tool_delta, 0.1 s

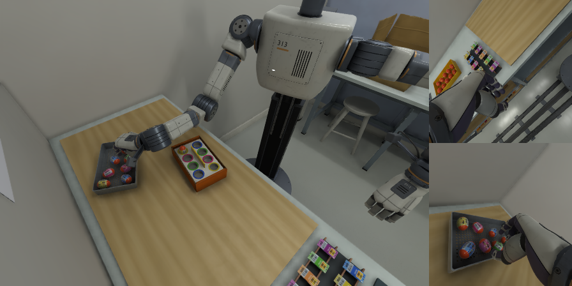R -325 592 500, -30 95 12, -88 -32 36, 26, tips 15 19 124, 15 75 126, 6 44 74, -10 40 66, -21 39 60. L 491 550 294, 28 95 15, 83 -31 46, 18, tips 15 -30 124, 21 -63 126, 4 -63 125, -13 -64 122, -28 -66 109. Base. Camera 688, 1 71 70, 100 -2 0

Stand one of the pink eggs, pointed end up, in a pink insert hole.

R522525512512513528499t500500500i500500500m500500499r500500500l499500499 L500500500500500500501t500500500i500500500m500501500r500500500l500500500 B500500500
